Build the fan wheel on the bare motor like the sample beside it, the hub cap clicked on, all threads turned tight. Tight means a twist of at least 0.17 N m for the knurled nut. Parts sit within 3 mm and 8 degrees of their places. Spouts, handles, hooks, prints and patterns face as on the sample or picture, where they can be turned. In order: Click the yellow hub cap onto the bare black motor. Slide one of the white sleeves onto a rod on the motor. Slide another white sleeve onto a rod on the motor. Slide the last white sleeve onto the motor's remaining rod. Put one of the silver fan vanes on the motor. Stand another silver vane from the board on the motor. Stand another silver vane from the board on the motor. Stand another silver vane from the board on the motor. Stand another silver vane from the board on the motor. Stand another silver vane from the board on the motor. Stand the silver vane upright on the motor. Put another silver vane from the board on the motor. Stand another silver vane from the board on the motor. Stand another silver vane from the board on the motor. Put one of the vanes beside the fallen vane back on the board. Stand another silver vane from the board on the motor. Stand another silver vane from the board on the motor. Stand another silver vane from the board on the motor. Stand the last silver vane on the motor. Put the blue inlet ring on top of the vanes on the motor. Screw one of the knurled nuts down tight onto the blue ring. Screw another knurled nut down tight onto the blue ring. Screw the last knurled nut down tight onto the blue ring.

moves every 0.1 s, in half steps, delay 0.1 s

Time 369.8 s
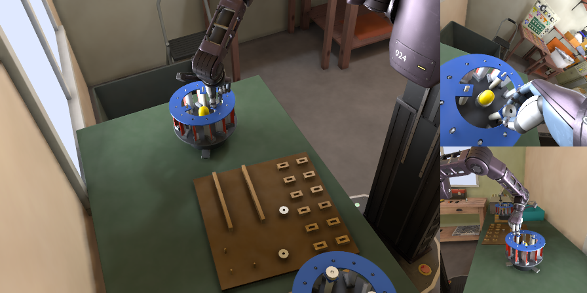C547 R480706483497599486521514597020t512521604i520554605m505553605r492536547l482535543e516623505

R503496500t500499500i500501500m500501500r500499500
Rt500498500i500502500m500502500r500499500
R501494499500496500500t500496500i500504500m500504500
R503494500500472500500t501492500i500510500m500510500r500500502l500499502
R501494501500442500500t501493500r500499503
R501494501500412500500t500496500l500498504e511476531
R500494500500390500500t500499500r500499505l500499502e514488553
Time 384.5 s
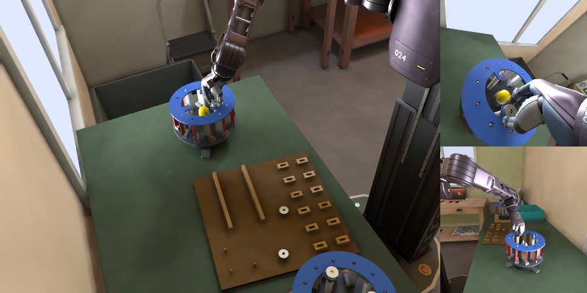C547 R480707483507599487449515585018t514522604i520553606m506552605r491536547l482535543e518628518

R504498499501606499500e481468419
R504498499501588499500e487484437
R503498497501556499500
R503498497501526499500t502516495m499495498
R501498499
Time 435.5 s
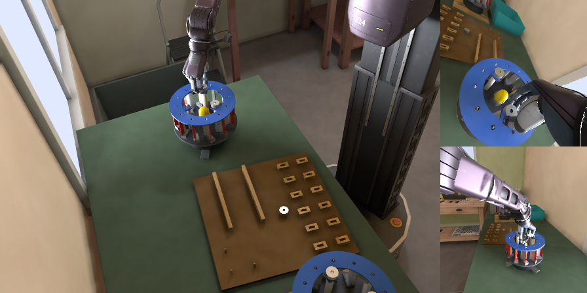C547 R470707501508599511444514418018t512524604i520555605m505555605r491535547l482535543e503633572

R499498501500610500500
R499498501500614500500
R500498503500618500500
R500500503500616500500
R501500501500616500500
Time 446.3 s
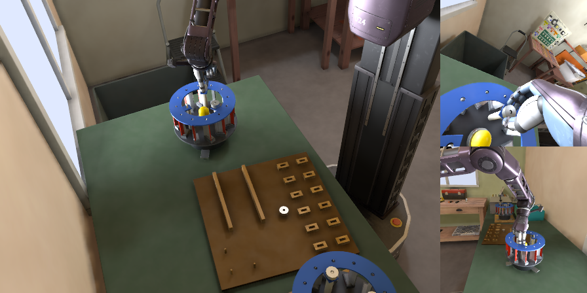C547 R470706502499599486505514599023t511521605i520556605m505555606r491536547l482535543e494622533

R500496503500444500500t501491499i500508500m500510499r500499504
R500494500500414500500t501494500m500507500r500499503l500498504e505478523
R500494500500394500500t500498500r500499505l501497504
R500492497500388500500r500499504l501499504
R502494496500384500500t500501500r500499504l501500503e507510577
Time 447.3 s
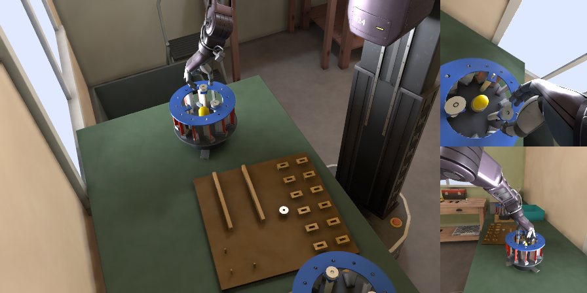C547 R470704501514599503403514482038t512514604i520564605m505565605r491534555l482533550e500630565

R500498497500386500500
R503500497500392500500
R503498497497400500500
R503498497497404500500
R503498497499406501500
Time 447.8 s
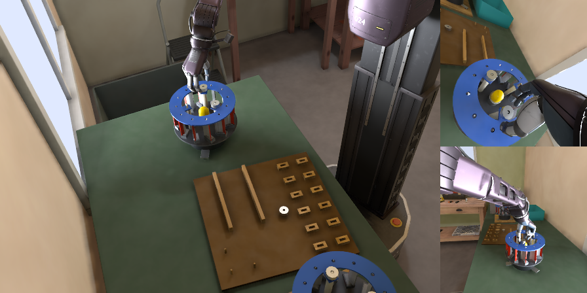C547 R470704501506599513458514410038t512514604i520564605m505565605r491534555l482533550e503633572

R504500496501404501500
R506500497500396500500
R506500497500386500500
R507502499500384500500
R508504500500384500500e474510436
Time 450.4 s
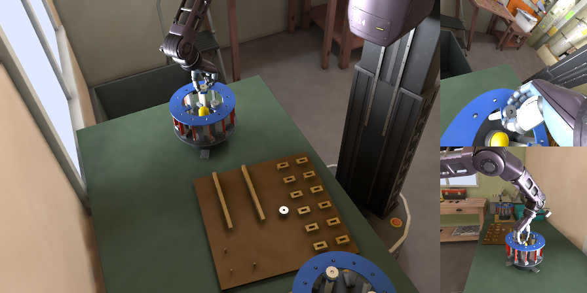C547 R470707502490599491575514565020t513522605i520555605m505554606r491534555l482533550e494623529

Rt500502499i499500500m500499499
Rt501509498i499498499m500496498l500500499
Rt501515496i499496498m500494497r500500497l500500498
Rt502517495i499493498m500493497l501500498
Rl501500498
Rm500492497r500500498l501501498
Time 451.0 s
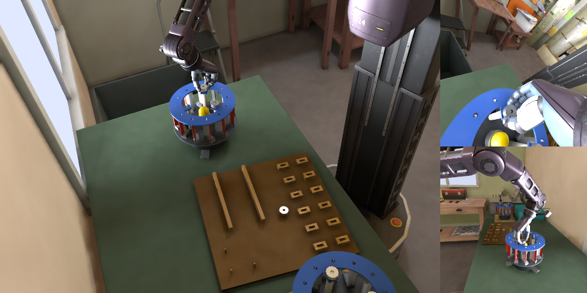C547 R470707501490599491575514565018t513524604i520554605m505553605r491534553l482533548e494623529

R503498500500516500500t501514496r500500498e501498501
R504498499500544500500r500500498l500500498
R504498499500574500500
R503498497500598500500t502515496m500493497r500500498l500500498e497534555
R503498497500612500500
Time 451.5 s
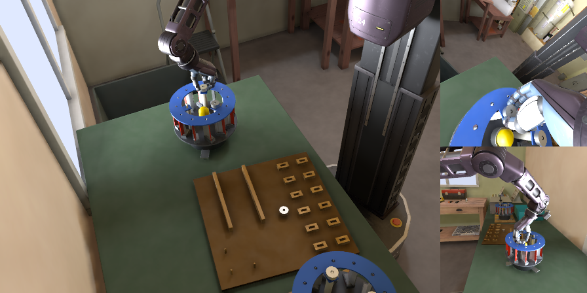C547 R470707501487599497596514524018t512523604i520554605m505553605r492534550l482533545e494627534

R501498499499616501500e503528578
R503498497500616500500r500501498l500501499e511524587
R501498499500616500500e516526592
R500500497500616500500e521522588
R499498499500616503500
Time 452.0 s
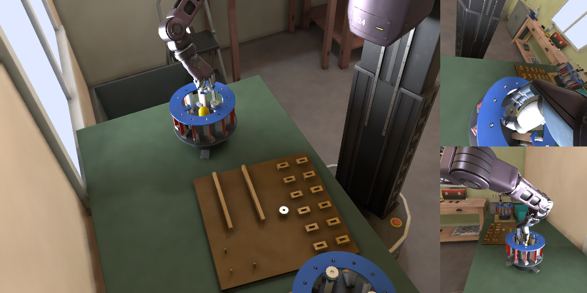C547 R470707501491599510569514429018t512524604i520554605m505554605r492535547l482535543e496633556

R500498500500614503500
R499500499500612500500e526500564
R499500499499606499500
R500498500499598501500
R500498500499592501500e514502529
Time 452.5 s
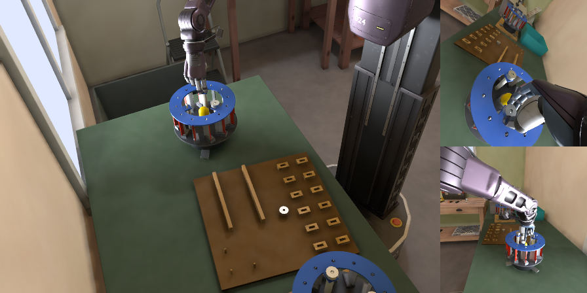C547 R470707501503599514481514403018t513524604i520555605m506554605r492535547l482535543e502632570

R500500500500592500500
R500500500500592500500
R499498501500598500500
R500498503500606500500
R500500503500616500500
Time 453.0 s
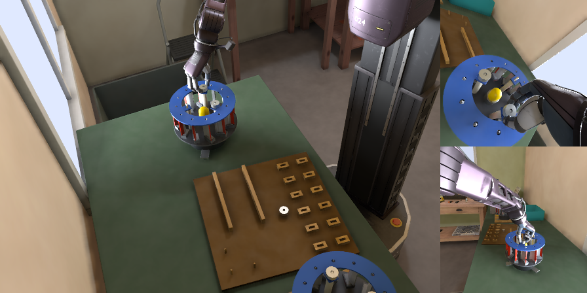C547 R470707502512599507414514450017t513524604i520555605m506554605r492535547l482535543e502634571

R500500503500618500500
R501500501500616500500
R501500501500618500500
R504500502501616499500
R503498503501616499500e477428400
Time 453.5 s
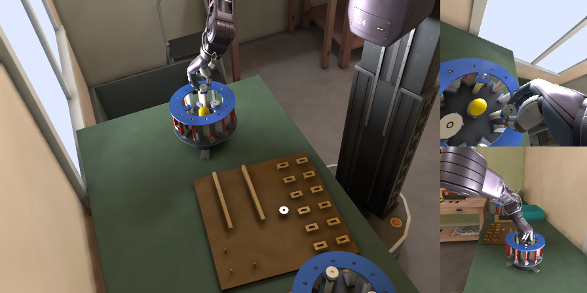C547 R470707502513599492414515550017t513524605i520554605m505553605r492535547l482535543e496633555

R503498503503616500500e485426398
R503498503501618501500e493452412
R504498502501606501500e497478433
R504498502500590500500e500488453
R504498502500562500500
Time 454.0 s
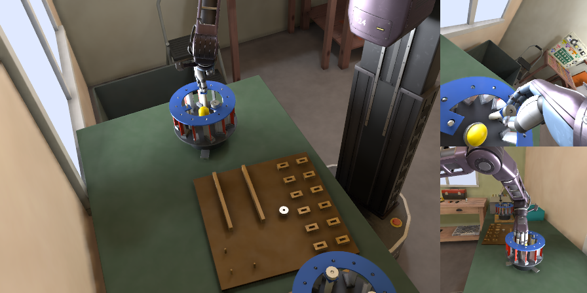C547 R470707502501599486492514599018t512523605i520554605m505553605r492535547l482535543e494622534

R504498502500532500500
Rt504515495m499493498r500501499l500501499
hold
hold
Rt501509498i500497499m500497499
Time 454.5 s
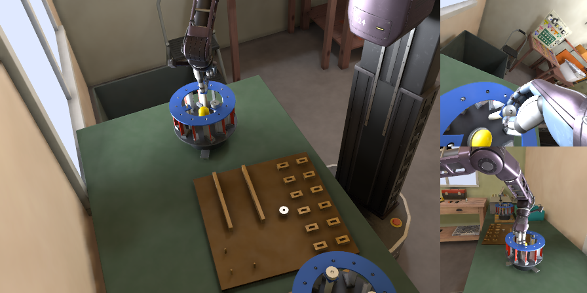C547 R470707502499599486506514599018t513523604i520554605m504552605r492535547l481536542e494622533

R501496501t499501500i500499500m501500500
Rt499498500i500502500m501503500
R503494500500494500500t499497500i500504500m500505500e501492499
R501494501500472500500t500492500i500509500m500510500r500500501l500499502e503486503
R501496501500444500500t500492499i500509500m500509500r500498505
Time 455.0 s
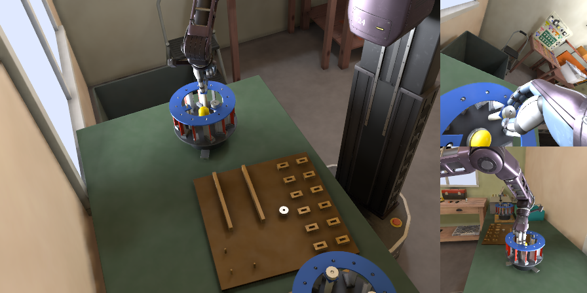C547 R470706502500599486498514599028t512518605i520558605m505558605r492535547l481535543e494621533

R501496501500416500500t501495500r500499504l501498504
R500494500500394500500t501499500l501498504e506476538
R499492499500386500500r500500502l501499504
R500494497500384500500t500501500l500500503e507512577
R502496496500384500500r500500502e510544606
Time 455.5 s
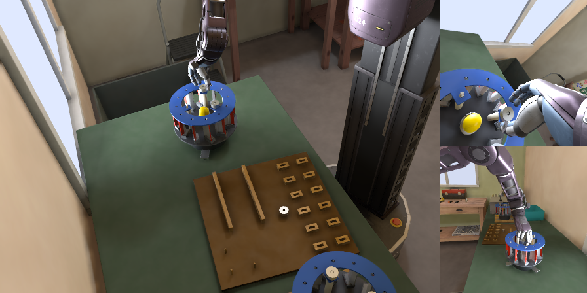C547 R470705502512599492421514559038t513514605i520565605m505564605r492534552l482533549e496618545

R502494496499386501500r500500502e517562611
R502494496499386501500l500500501e526562605
R502494496499386501500r500500502e532554594
R502496496500384500500e531542576
R502498496500386500500
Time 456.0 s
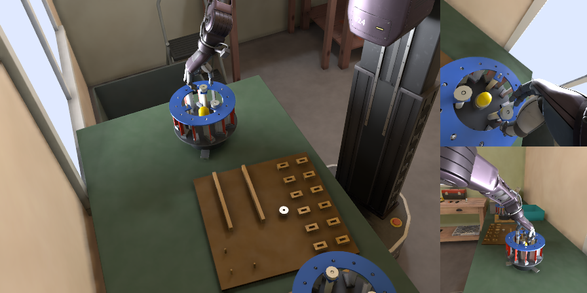C547 R470704501513599506409514461038t513514605i520565605m505564605r492534555l482533550e501632569

R500498497497394500500
R502498496497402500500
R503498497500408500500
R503500497500408500500
R504500499500404500500
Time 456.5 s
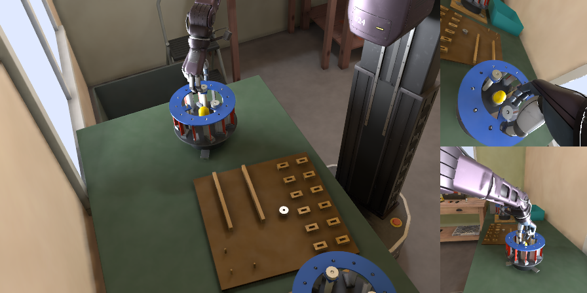C547 R470704501504599514472515405038t513514605i520565605m505564605r492534555l482533550e503633571

R506500497500396500500
R509500497500388500500
R509500497499382501500
R507502499499382501500
R506504500500384500500e475506427
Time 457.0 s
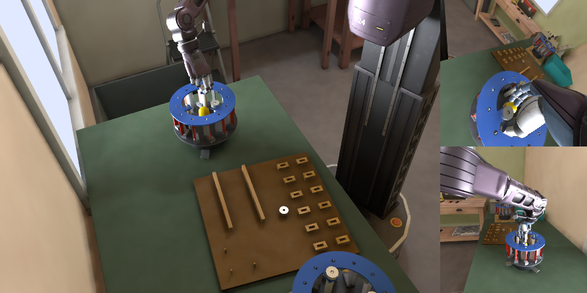C547 R470704501491599511563514424038t513514605i520565605m505564605r492534555l482533550e498637560

R506506503500384500500e476492423
R504504502500388500500
R504504502501390501500
R503502503501390501500e491430398
R498500504501388501500e500436411
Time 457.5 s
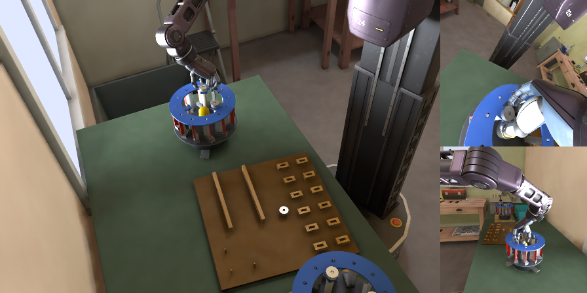C547 R471706501487599498598514513038t513514605i520565605m505564605r492534555l482533550e494628538

R498500504501400501500e504462441
R501504504500418500500
R500502503500450500500e502492484
R501500501500480500500
hold
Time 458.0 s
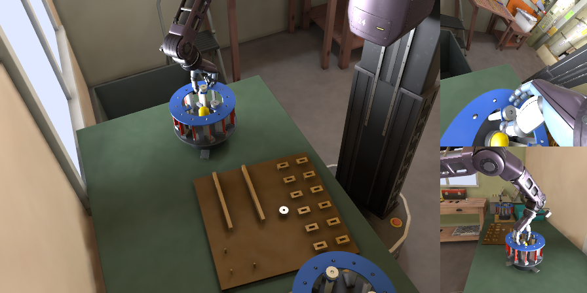C547 R470707502490599490574514566038t513514605i520565605m505564605r492534555l482533550e494623529

hold
Rt500504500i500497500m500496500
Rt500505500i500496500m500495500
Rt500505500i500495500m500495500
Rt500505500i500496500m500495500
Rt500504500i500496500m500495500
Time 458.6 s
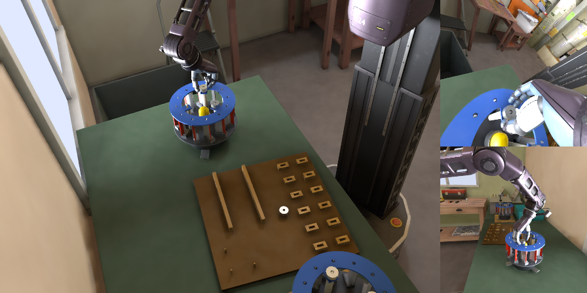C547 R470707502490599491574514566028t513519605i520560605m505559605r492534555l482533550e494623529

Rt500504500i500496500m500495500
Rt500505500i500496500m500495500
Rt500500499i500496500m500495500
Ri500496500m500500499
Ri500495500m500500499
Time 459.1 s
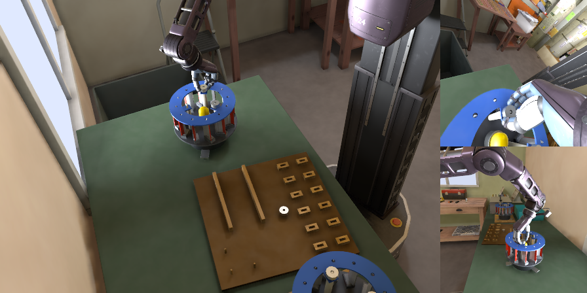C547 R470707502490599491574514566021t513520604i520554605m505554605r492534555l482533550e494623529

Rt500507499i499499500m500496499
Rt501513498i499498499m500493498r500500498l501500498
Ri499497498
Rt501512497i499496498r500500498
R503500500500502500500i499495499r500500498l500500498
R503500500500522500500r500500498
R503498500500550500500r500500498l500500498
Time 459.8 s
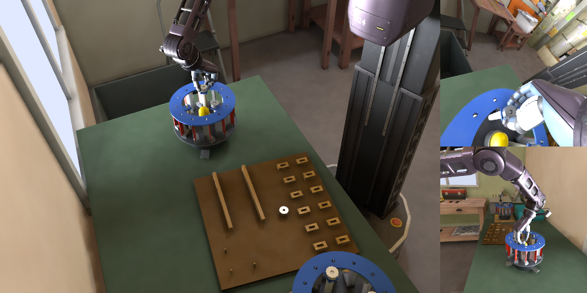C547 R470707502490599491575514565018t512523604i520554605m505553605r492534552l482533547e494624529

R503500497499580501500
R503500497499602501500r500500498l500501498e496534556
R503500497500614500500
R501500499500616500500t502513497i499494498m499492497r500500498l500501498e504528576
R500500497500616500500t503514496i499493498r500501498e510524582
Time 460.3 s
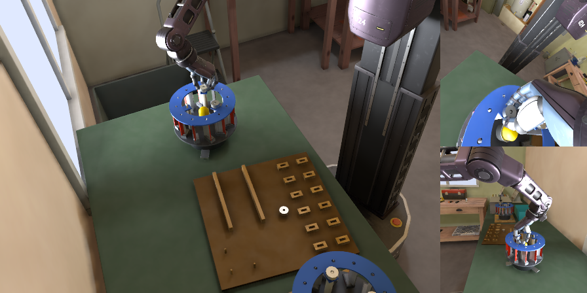C547 R470707501486599501599514490018t512523604i520554605m505553606r492534550l482534545e494630543

R500500497500616500500t503515496m500491497l500501498e516526589
R499500499500616500500e522522590
R499500499499616501500r499501499
R499500501499616501500
R499500501500612503500
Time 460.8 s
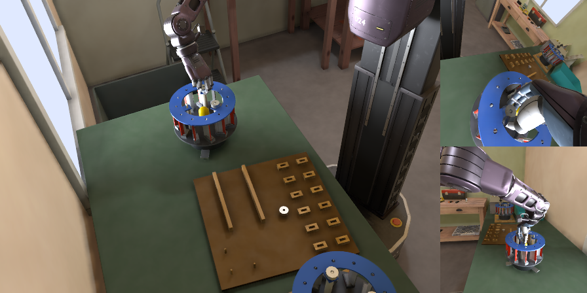C547 R470707501494599513541514410018t513523604i520554605m506553606r492535547l482535543e499633563

R499500501500606500500
R501500501499596501500e518500536
R501500501499590501500
R501500501500590500500
R501500501500592500500
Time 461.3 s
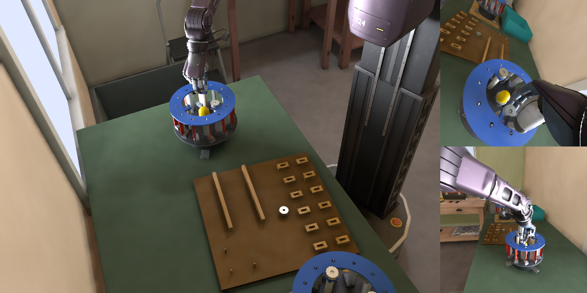C547 R470707501507599512456514411018t513524604i520554606m506553606r491535547l482535543e503632572

R501500501501598501500
R500500503501608501500
R501500504500616500500t500514496i499492497r500501500
R503500503500618500500
R503500503500618500500
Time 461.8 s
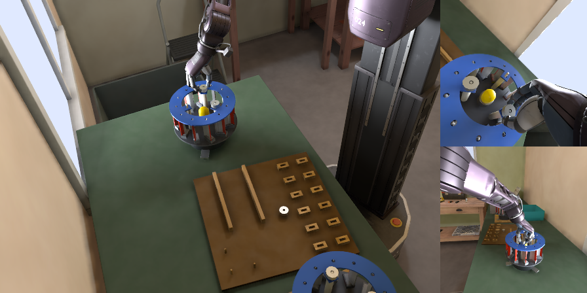C547 R470707502514599502402514484017t514524604i520554605m506553606r491536547l482535543e499633565

R503500503501616499500e475494430
R504500502501616499500
R504500502501616501500e479446403
R506498503501616501500e487444402
R506498503501616501500e495458416
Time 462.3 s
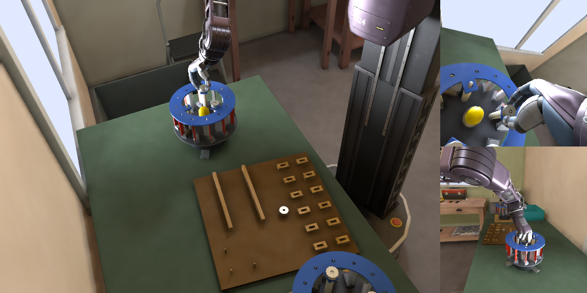C547 R470707502509599489436514576017t513523605i520553605m506552605r491536547l482535543e494625543

R504498502500606500500e499476435
R504498502500586500500e500490456
R504498502500556500500
R503498500500524500500
Rt504516496i499495499
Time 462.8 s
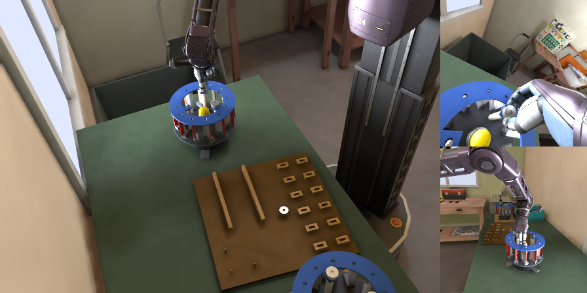C547 R470707502499599486505514599018t511522604i520552605m506552606r491536547l482535543e494622533

hold
hold
Rt503511497i499496499m499495498
R503498500t501503499i500499499m500498499
R503496500t500499500i500501500m500501500e501494499
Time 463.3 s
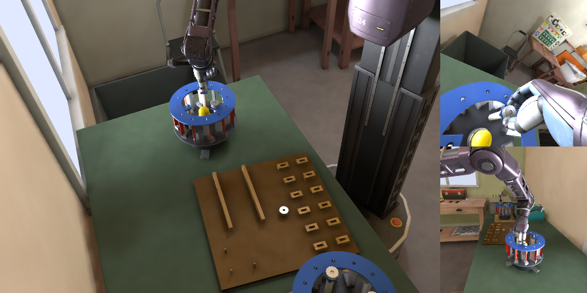C547 R470707502499599486505514599019t511522605i520553605m505553606r491536547l482535543e494622533

R503496500500496500500t500497500i500503500m500503500e501492499
R501494501500474500500t500495500i500506500m500507500e503486506
R500494503500446500500t501491499i500510500m500512499r500500503l500499501
R500494503500416500500t501494500m500509500r500498505l500498505
R500492500500396500500t501498500m500505500r500499503l500499503
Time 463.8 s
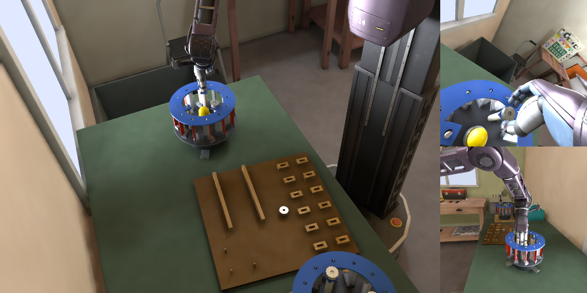C547 R470706502504599487471514595038t512513604i520563605m506564605r491535550l482534544e495619536

R500490497500388500500m500501500r500499504l501499505
R502492496500388500500r500499504e508504575
R502494496499386499500l501499503e511536598
R502496496497386500500e517562611
R500498497499386501500l500500501e526566608
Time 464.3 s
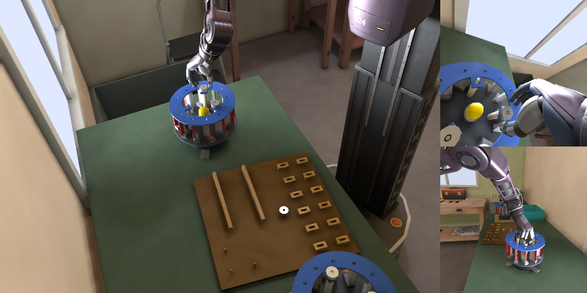C547 R470704502515599496404515524038t512514604i520564605m506565605r491534555l482532550e497624556

R500498497500386503500e531560593
R502498496499386501500e530546571
R502500496499388501500
R503502497499394501500
R504502496497400503500
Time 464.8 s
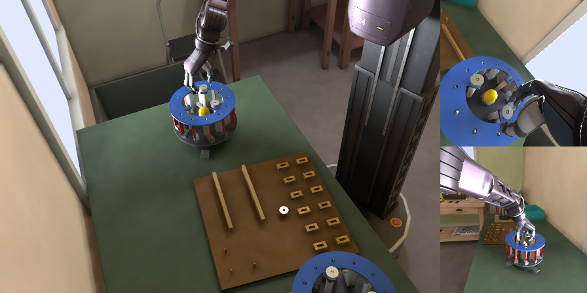C547 R470705501510599510428514432038t512514604i520564605m506565605r491534555l482533550e503633572

R503504497494408503500
R503506497491412503500
R503506500490414504500
R504508502491408503500
R506508500489404500500
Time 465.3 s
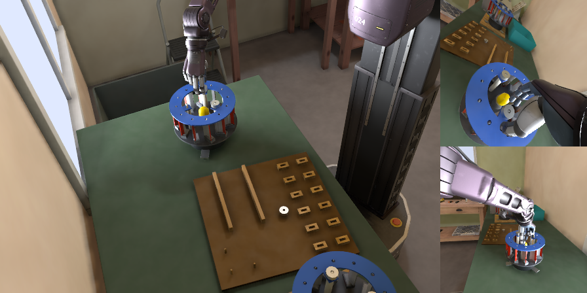C547 R470706502500600507498507400038t512514604i520564605m506565605r491534555l482533550e503635571

R504506499487406498500e484540463
R504504499489418497500
R503504500494446497500
R503500497497474500500
hold
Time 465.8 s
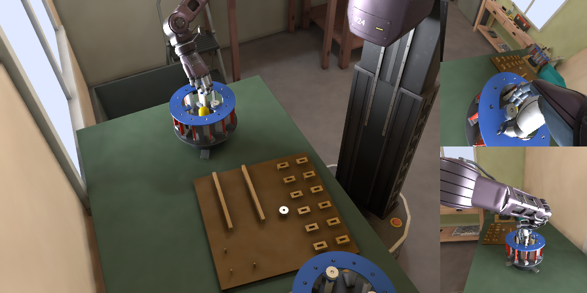C547 R470708501501600500554499416038t512514604i520564605m506565605r491534555l482533550e499642563

hold
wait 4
R503500500
hold
hold
R501500499
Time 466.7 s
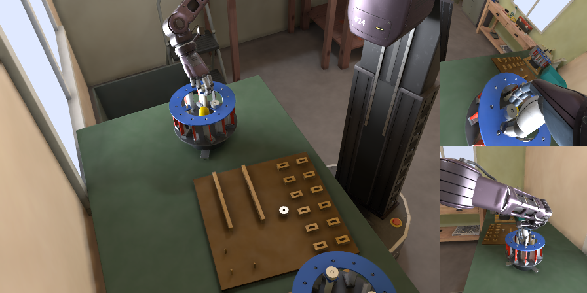C547 R470708501500600500554500416038t512514604i520564605m506565605r491534555l482533550e499642563

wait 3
Rt500505500i500496500m500495500
hold
Rt500505500i500496500m500495500
Rt500504500i500496500m500495500
Rt500504500i500496500m500495500
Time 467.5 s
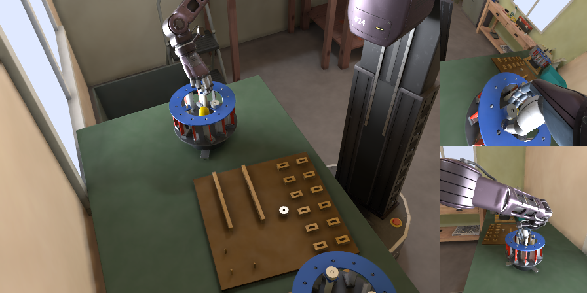C547 R470708501500600500554500416027t512519605i520559605m506559605r491534555l482533550e499642563

Rt500504500i500496500m500495500
Rt500504500i500496500m500495500
Rt501500500i500496500m500495500
Rt500499500i500496501m500500499
Rt500507498i500499499m500497498
Rt501517495i499495498m499493497r500500498l500500498
Rt502524492i498491497m499489496l501500498
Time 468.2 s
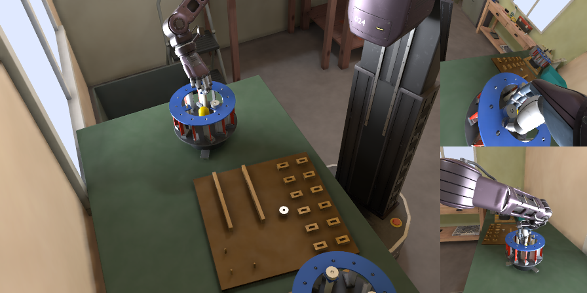C547 R470708501500600500554500416019t512522604i520554605m506554605r491534555l482533550e499642563

R503498500t502518495i499493498m499491497r500500497l501500498
Ri499492498l501500498
R501498499500516500500m500490496r500500498
R501498499500544500500r500500498l500500498
R503498500500564500500
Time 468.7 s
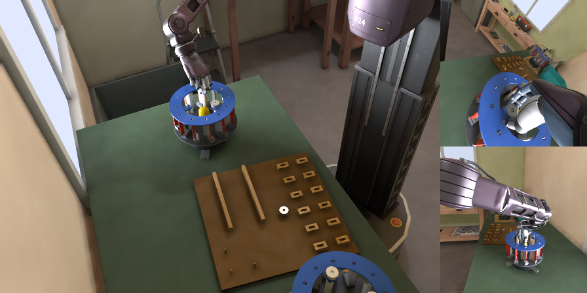C547 R470708501500600500547500412017t512524604i520554605m505554605r492534552l483533547e500641566

R503498500500572500500m500491496r500500498l500500498
R500500500501574501500t502518494i498492497m499490496r500500498
R500500500501572501500t503520493i498491497m499488495r500501498l500501498
R500500500500572500500t503523491i498490496m499487494
R499500501500572500500t504524491r500501499
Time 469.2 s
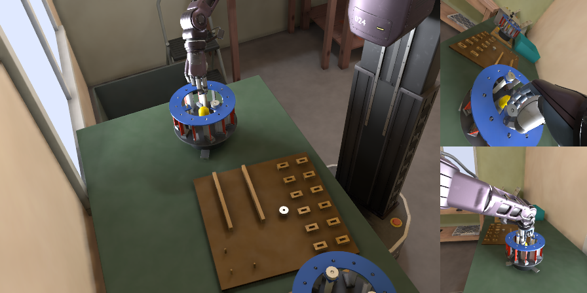C547 R470708501500600501486501401017t511524604i520553605m505554605r492534549l482533544e506639576

R499500501500570500500r500501499l500501499e508490514
R499500501500572500500i498490496m499486494
R499498501500560500500
R499498501500534500500
Rt508523491r500501499l500501500
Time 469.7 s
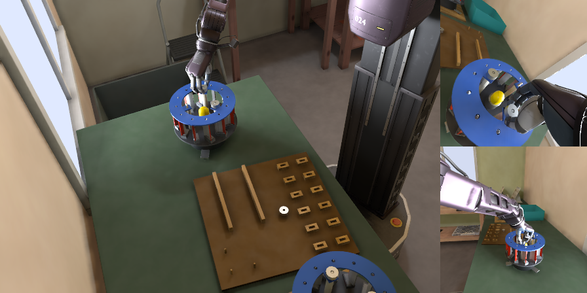C547 R470708501500600500435500424016t509525604i520553604m504554605r492535548l482535543e507638578

hold
R497498503501502501500
hold
hold
R497498503503528500500t509523491i498489496
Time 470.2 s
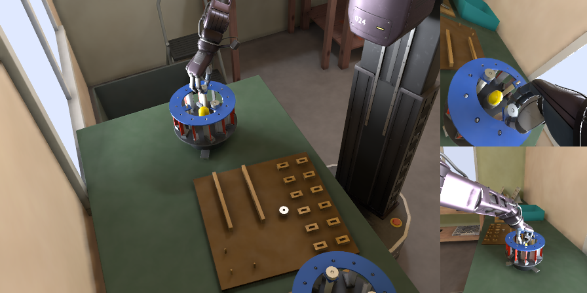C547 R470708501500600499433500425015t509525604i520553604m504554605r492536547l481535543e507638578

R496498504501552501500
R497498503501542501500
R497498503
Rt510523491
hold
